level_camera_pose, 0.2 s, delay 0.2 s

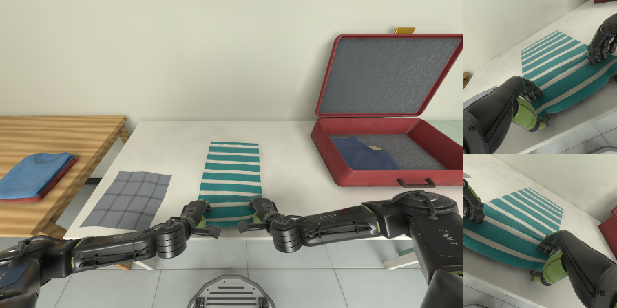R 81 605 263, -20 97 10, 0 -10 99, 47, tips 15 17 125, 21 78 125, 4 79 125, -12 78 121, -28 79 109. L -91 604 251, 20 97 10, 0 10 -99, 46, tips 15 -17 124, 21 -78 125, 4 -79 125, -12 -78 122, -28 -78 109. Base. Head 0 46. Camera 624, 0 72 70, 100 0 0
R520651316480597510500490599047t500500500i500500500m500500500r500500500l500500500 L477651313520597510500510401046t500500500i500500500m500500500r500500500l500500500 B500500500 E500500

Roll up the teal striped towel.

R520651317480597512500488599000t503535490i499477495m500485498r500488500l500489500 L477651314520597512500513401000t503465490i500523496m501516498r500512500l500510500
